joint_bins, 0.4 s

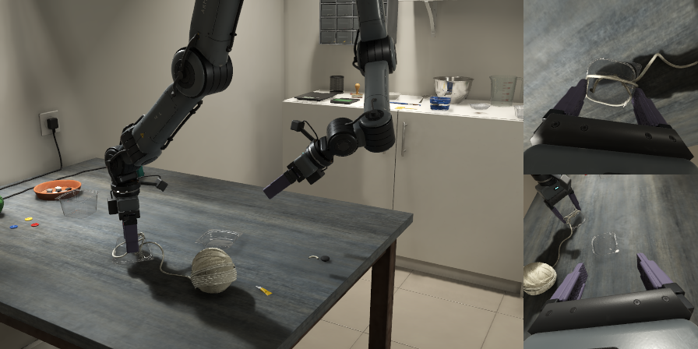R joints -4 18 -108 82 83 -31 -151, 142 -41 168, 76 12 -64, 16 -99 0, 88. L joints 15 -5 -6 41 6 -56 52, 440 171 39, 0 0 -100, -76 65 0, 80. Torso joints 697. Base. Camera -529 1090 592, 51 -81 -29, -85 -53 -2

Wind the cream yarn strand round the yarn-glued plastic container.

128 128 128 128 128 128 128 239 128 129 127 128 125 128 125 217 128 128 128 128
